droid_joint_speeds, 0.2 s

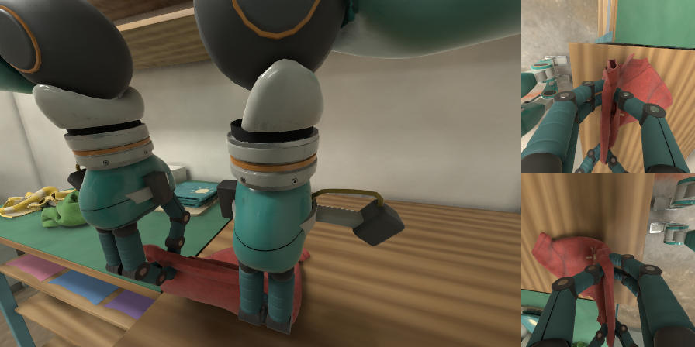R joints 100 25 -85 111 77 -81 -71, 347 57 111, 21 1 -98, -98 -1 -21, 0, tips 0 -8 144, 12 8 147, -12 9 147. L joints 73 74 -69 139 -109 81 83, 348 209 113, 21 0 -98, 98 1 21, 2, tips 0 11 145, 12 -8 147, -12 -9 147. Torso joints 479. Base. Head 18 14. Camera 197 28 284, 92 29 -24, 30 -95 0

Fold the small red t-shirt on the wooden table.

[0.02, 0.09, 0.10, -0.05, 0.21, -0.03, -0.14, 1.00, 0.000, 0.000, 0.000, 0.000, 0.000, 0.000, 0.000, 0.000, 0.000, 0.08, 0.03, 0.06, -0.09, 0.25, 0.06, -0.10, 1.00, 0.000, 0.000, 0.000, 0.000, 0.000, 0.000, 0.000, 0.000, 0.000, 0.000, 0.000, 0.000, 0.00, 0.00, 0.00]
